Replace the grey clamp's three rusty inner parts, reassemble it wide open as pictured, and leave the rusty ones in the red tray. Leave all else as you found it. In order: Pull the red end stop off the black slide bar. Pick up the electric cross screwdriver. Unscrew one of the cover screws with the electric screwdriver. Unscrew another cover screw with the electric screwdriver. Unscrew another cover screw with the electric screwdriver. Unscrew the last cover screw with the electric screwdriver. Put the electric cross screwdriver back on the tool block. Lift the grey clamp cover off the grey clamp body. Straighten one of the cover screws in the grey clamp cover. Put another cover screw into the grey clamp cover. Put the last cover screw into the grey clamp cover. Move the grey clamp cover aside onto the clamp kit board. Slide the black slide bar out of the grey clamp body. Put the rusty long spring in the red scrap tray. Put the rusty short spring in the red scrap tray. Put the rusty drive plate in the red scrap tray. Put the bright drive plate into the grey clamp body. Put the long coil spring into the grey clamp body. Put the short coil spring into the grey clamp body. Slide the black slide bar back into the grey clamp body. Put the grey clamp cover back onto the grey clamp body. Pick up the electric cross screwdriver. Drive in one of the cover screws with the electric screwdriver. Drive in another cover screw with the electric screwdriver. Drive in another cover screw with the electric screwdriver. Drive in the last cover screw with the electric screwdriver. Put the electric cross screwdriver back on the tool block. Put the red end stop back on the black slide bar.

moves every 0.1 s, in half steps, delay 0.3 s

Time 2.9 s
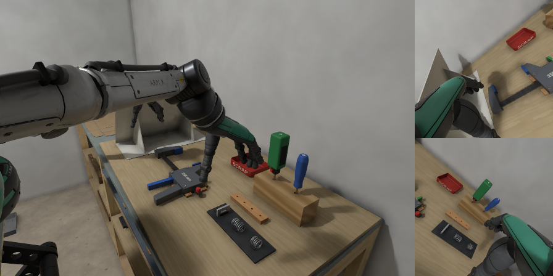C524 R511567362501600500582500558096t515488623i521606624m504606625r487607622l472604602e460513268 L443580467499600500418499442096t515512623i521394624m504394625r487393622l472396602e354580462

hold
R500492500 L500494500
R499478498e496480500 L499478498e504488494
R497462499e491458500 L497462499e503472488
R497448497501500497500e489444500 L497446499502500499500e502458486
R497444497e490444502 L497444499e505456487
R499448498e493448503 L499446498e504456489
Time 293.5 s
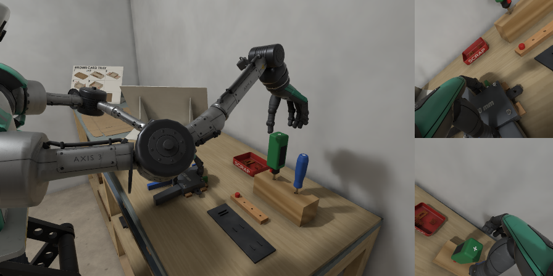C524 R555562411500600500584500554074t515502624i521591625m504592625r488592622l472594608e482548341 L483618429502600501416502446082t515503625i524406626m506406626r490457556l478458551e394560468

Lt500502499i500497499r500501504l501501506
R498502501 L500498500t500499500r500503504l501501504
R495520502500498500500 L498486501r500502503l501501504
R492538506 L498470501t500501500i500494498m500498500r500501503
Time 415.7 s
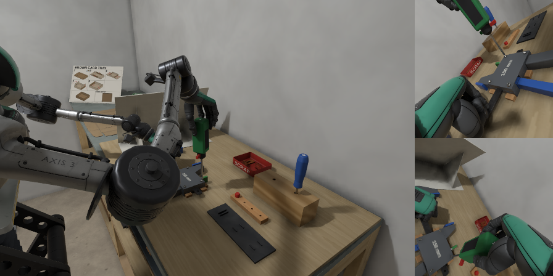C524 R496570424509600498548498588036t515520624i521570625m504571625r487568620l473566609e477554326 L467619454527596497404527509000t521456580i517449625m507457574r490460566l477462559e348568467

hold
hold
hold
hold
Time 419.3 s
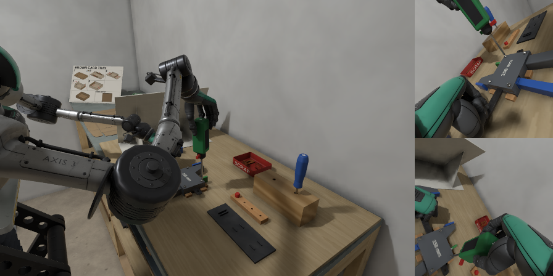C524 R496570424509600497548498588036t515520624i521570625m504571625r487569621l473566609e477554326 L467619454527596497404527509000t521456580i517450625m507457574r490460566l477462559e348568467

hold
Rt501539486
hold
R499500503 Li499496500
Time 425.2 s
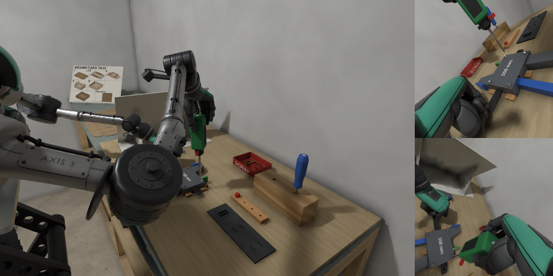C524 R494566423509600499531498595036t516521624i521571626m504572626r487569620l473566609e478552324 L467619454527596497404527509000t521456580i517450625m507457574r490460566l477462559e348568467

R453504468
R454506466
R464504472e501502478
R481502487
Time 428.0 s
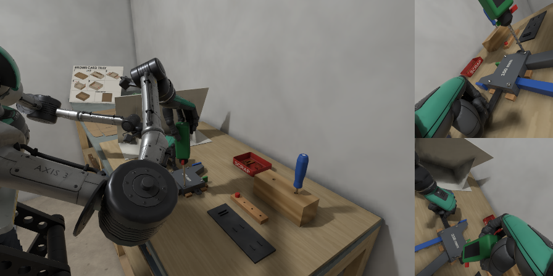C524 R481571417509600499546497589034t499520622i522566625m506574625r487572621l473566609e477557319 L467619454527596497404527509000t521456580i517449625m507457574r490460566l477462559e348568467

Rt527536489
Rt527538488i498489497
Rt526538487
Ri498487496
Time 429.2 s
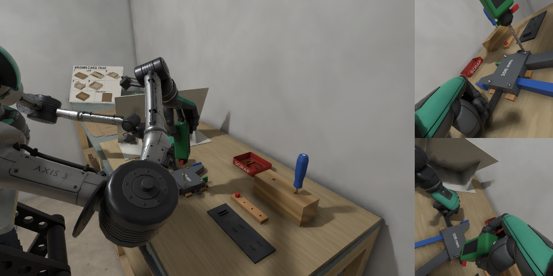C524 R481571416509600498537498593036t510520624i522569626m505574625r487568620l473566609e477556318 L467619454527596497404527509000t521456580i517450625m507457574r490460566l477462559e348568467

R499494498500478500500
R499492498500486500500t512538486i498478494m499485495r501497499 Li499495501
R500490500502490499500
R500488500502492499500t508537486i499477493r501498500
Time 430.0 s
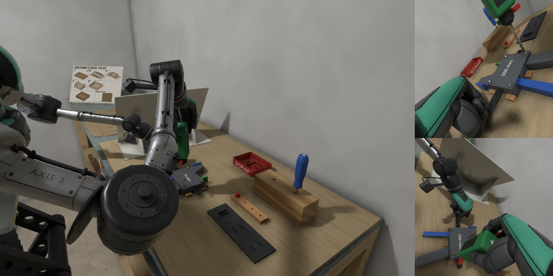C524 R481570415508600501506498600035t522522624i521573626m503572626r487563620l473566609e478556314 L468619454527596497404527509000t521456580i517450625m507457574r490460566l477462559e348568467

R499488498500494500500
Rt500532489 Li499493501
Rt497531490
Rt495532489i500477493m501489496 Li499494501
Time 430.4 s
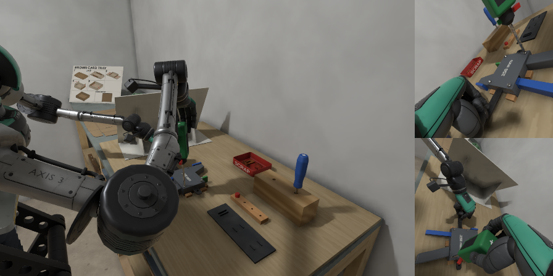C524 R481569415508600503498498600035t525522624i520573626m503571625r487560620l473566609e478555314 L467619454527596497404527509000t521456580i517450625m507457574r490460566l477462559e348568467

hold
Rt495533489
hold
Rt495534488m501488496
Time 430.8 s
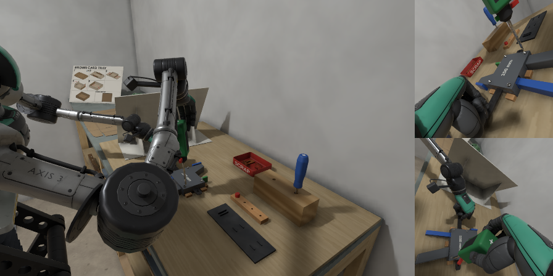C524 R481569415508600502498498600035t524522624i521573626m503571625r487560619l473566609e478555314 L467619454527596497404527509000t521456580i517449625m507457574r490460566l477462559e348568467

hold
R503500501t495534488r501499500
hold
hold
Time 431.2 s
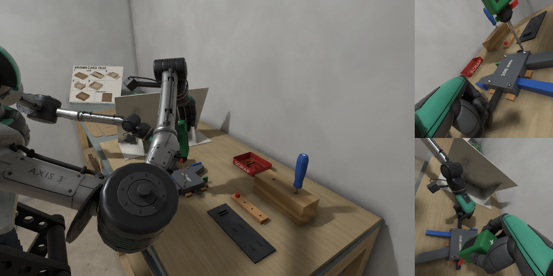C524 R481569415508600502498498600035t521521624i522572626m504571625r487562620l473566609e478555314 L467619454527596497404527509000t521456580i517449625m507457574r490460566l477462559e348568467

R509480500t497535487m500486495r501497499
R521460502t498536487
R546448506t498536487
R569448508499502498500t498537486
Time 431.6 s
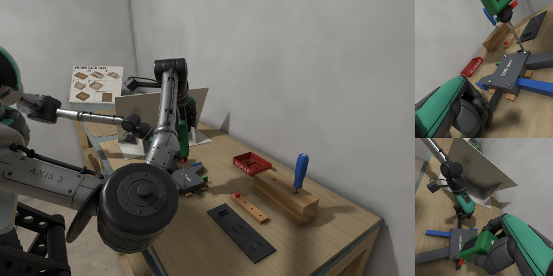C524 R481569415508600502498498600036t518521624i522572626m504572625r487563621l473566609e478555314 L467619454527596497404527509000t521456580i517449625m507457574r490460566l477462559e348568467

R572458505499514498500
R563474503500528500500
R555486500500536500500 L498508501
R554490498502538499500 L498504501
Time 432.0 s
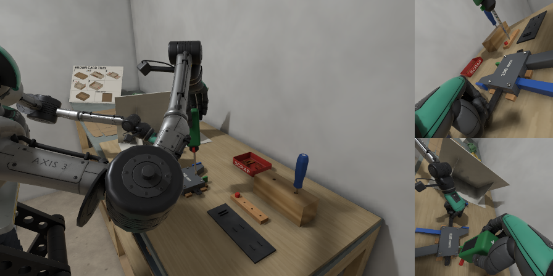C524 R492558416509600502500498600036t516521624i522571626m504572625r487564621l473566609e480550317 L467619454527596497404527509000t521456580i517449625m507457574r490460566l477462559e348568467

R554492498502538499500 L500504500
R554492498500538500500
R552490499500538500500 Li499495501
R552490499502538499500
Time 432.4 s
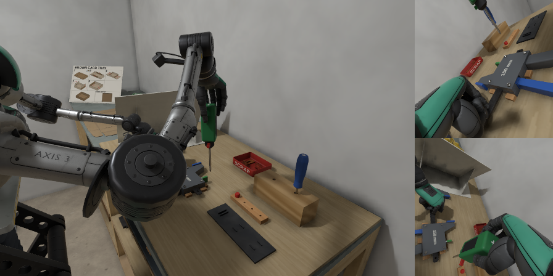C524 R504556415508600500525498597036t516521624i522571626m504573625r486564621l473566609e481547319 L467619454526596497404526509000t521456580i517449625m507457574r490460566l477462559e348568467

R552490499502538499500
R553490496500538500500e504480514
R553492496500538500500e504478518
R554492498499538498500e500484520
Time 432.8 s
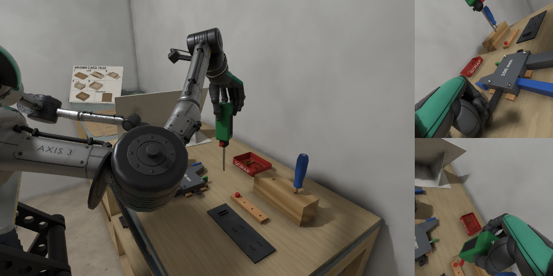C524 R515554415507600498551498586036t516521624i522571626m504573625r486564621l473566609e481544321 L467619454526597497404526509000t521456580i517449625m507457574r490460566l477462559e348568467

R552492499499538498500e500482524 Li499495501
R552494499500538500500
R561498499502532499500
R572502499502524499500
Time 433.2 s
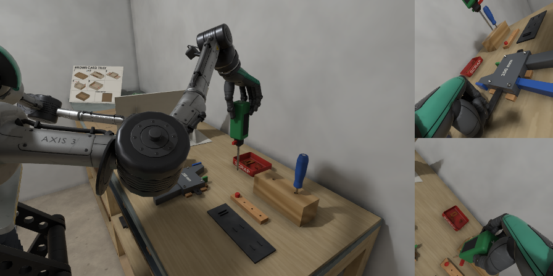C524 R526553414507600496573498569036t516521624i522571626m504573625r486564621l473566609e482541325 L467619454526597497404526509000t521456580i517449625m507457574r490460566l477462559e348568467

R584512498499514498500
R591518497i498478493r502495498
R578518498
R556514499 Li499496501
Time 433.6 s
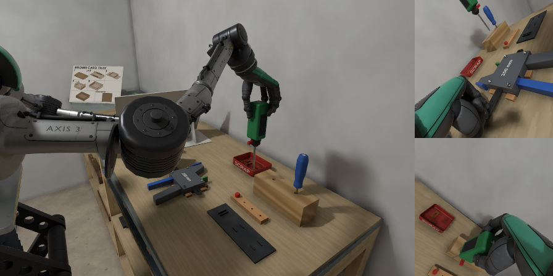C524 R540553413505600496586498552036t516521624i522571626m504573625r486564621l473566609e481537331 L467619454526597497404526509000t521456580i517449625m507457574r490460566l477462559e348568467

R530506500
Li499494501
Li499495501
hold
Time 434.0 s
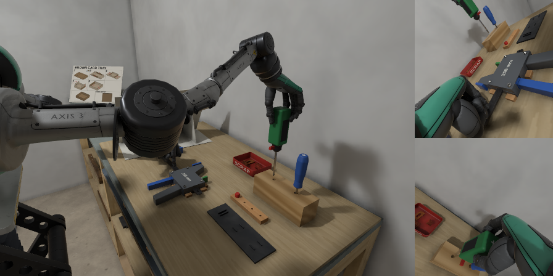C524 R554557412505600495586498551036t516521624i521571626m504572625r486564621l473566609e480532338 L467619454526597497404526509000t521456580i517450625m507457574r490460566l477462559e348568467

Rt499538486
hold
R498496501
hold
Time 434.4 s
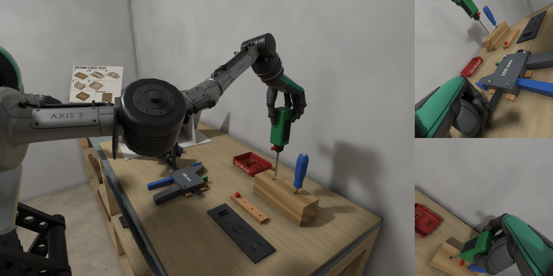C524 R555557412506600495586497551036t516521624i521571626m504572625r486564621l473566609e479532339 L467619454526597497404526509000t521456580i517449625m507457574r490460566l477462559e348568467

R498496501
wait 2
R498504496504506498500
R497512493508512499500
R499520492506510499500
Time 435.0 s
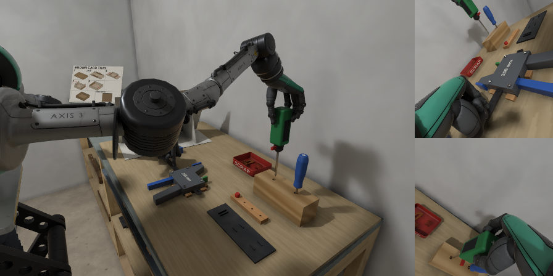C524 R554557413506600495586497551036t515521624i521571626m504573625r486564621l473566609e479532339 L467619454526597497404526509000t521456580i517450625m507457574r490460566l477462559e348568467

R498520496
R498520501
R499518503 Li499496501
R500512500
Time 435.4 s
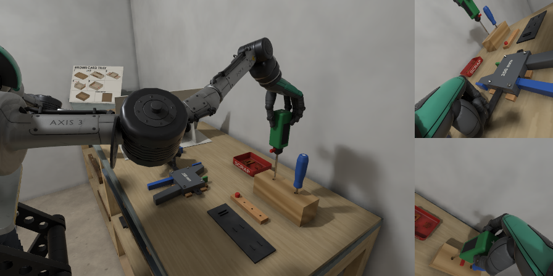C524 R554560412507600499589495546036t515521624i521571626m504573625r486565621l473566609e480535336 L467619454526597497404526509000t521456580i517450625m507457574r490460566l477462559e348568467

R500504500
Li500497500
hold
R500500500
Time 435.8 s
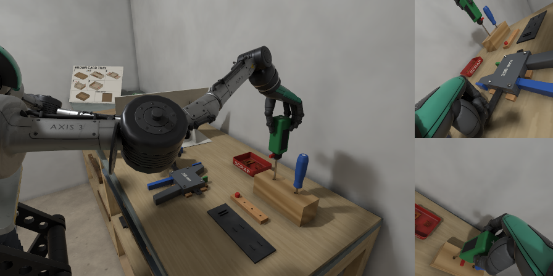C524 R554564412506600499589495546036t515521624i521571626m504573625r486565621l473566609e480538335 L467619454526596497404526509000t521456580i517449625m507457574r490460566l477462559e348568467

R498512501 Li499496501
R498526501
R500536500
R500540500 Li500497500
R500538500
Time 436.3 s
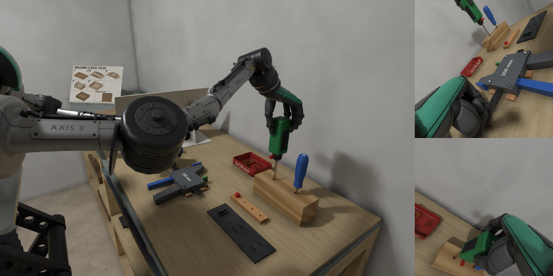C524 R554565412506600499589495546036t515521624i521571626m504573625r486565621l473566609e480538335 L467619454526596497404526509000t521456580i517450625m507457574r490460566l477462559e349568467

R500532500t499529492i499483496m500489497r501496499
R499518498t499510498i500494499m500496499r501499500 Li499498500
Rt500499500i500501500m500501500r500501500l500501500
Ri500502500r500502500l500502500 Li499497500
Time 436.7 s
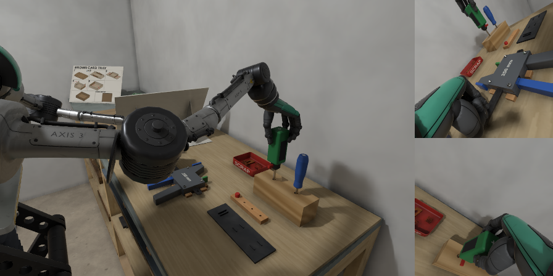C524 R554573412506600499589495546036t515521624i521571626m504573625r486565621l473566609e479542334 L467619454526596497404526509000t521456580i517450625m507457574r490460566l477462559e348568467

Rt500499500i500502500m500502500r500502500l500503500
Rt500499500i500502500m500502500r500503500l500503500
Rt500495500i500505500m500505500r500508500l500507500
Rt500491500i500510500m500510500r501513501l500513500
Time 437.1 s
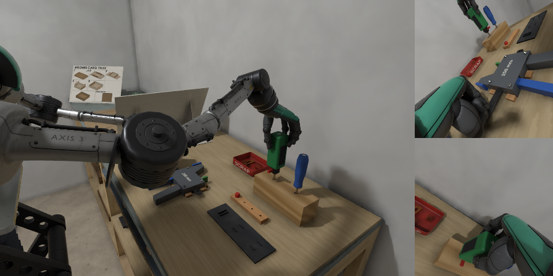C524 R554576411507600499589495546040t515518625i521573626m504574626r486566621l473567609e479543334 L468619454526596497404526509000t521456580i517450625m507457574r490460566l477462559e349568467

Rt500488500i500514500m500514500r501518501l500519499 Li499496500
Rt500490500r501515500l500515499
Rm500504499
Rt500498500
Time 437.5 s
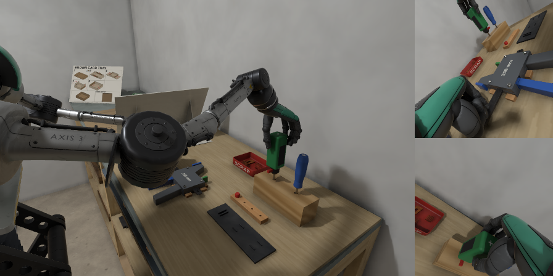C524 R554575411507600499589495546051t515513625i521579626m504580626r486574621l473576610e479543334 L467619454526596497404526509000t521456580i517450625m507457574r490460566l477462559e349568467

Rl500501500
Rr500501500
hold
hold
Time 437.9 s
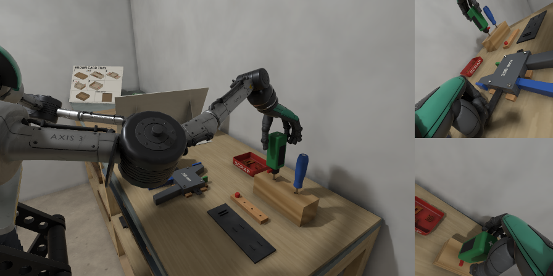C524 R554576411507600499589495546070t515504625i521589626m504589625r487589621l472592608e479543334 L467619454526596497404526509000t521456580i517450625m507457574r490460566l477462559e349568467

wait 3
Li499496501
hold
hold
Li499495501
hold
hold
R501476502e502484499
R500450500e506472499
R497428497
R485430491
R458446475
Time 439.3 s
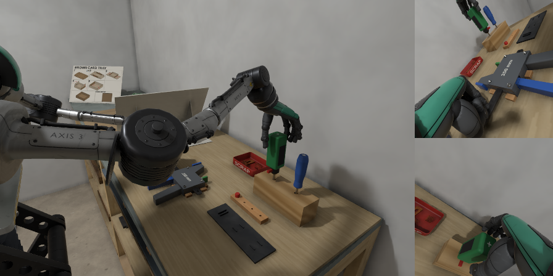C524 R554572412507600499589495546070t515504625i521589626m504589625r487590621l472592608e479542334 L467619454526597497404526509000t521456580i517450625m507457574r490460566l477462559e348568467

R428474457t500501500m500497501r500497500l500497501 Li499496501
R414508451t500507500i500494500m500491501r500491500l500492501
R416536459500498504500t500510499i500490499m500488500r500488500l500488501
R439572481501496506500t500510500i500491500m500488500r500488500l500489500e491540449 Li500497500
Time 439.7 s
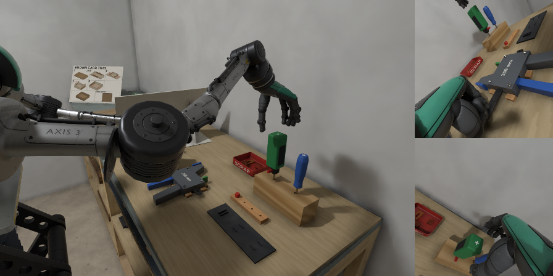C524 R548560408507600499589494546070t515504625i521589626m504589625r487590621l472592608e481539330 L467619454526596497404526510000t521456580i517450625m507457574r490460566l477462559e348568467

R462598504501494506500t500511500i500490500m500494500r500495500l500492499e488540473
R475610513499494507500i500495500m500495500r500495500l500497500e486540489
R480612513499494507500t500503500i500494500l500498500
R481608515501494506500t500499500i500498500m500499500
